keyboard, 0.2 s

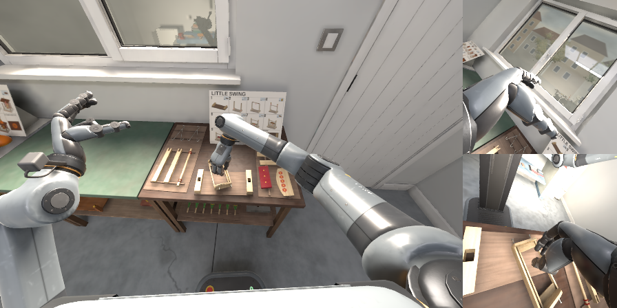R -38 574 422, 2 100 4, -62 5 -78, 15, tips 17 31 124, 25 63 125, 6 62 125, -13 40 66. L -309 212 332, 51 1 86, 82 30 -49, 96, tips 17 13 122, 29 -106 124, 6 -107 125, -13 -40 67. Base. Camera 1416, 0 74 67, 100 0 0

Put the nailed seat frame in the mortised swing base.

R> a5 f4 w5 e6 z32 thumb 0 -11 0 index 1 11 0 middle 0 11 0
